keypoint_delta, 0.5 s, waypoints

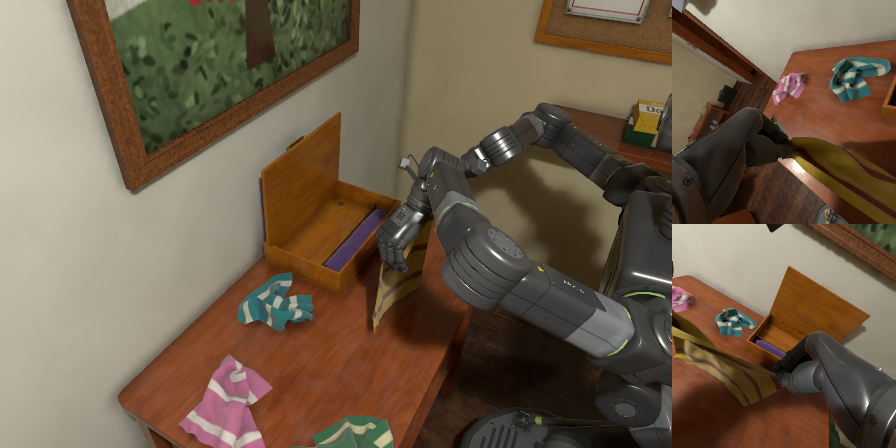R 226 709 957, -20 97 -14, -88 -11 47, 0, tips 15 43 124, 24 50 126, 3 48 126, -12 47 121, -28 49 109. L 127 710 772, 11 99 -4, 89 -8 45, 0, tips 15 -46 125, 20 -57 127, 3 -48 126, -12 -47 122, -28 -49 109. Camera 982, 0 62 78, 100 0 0

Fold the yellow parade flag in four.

R543506489505502507505502507t502522490i496486494m502493496r500500500l500500500 L544507489501499500501499500t502476490i500518493m501507496r500499500l500500500
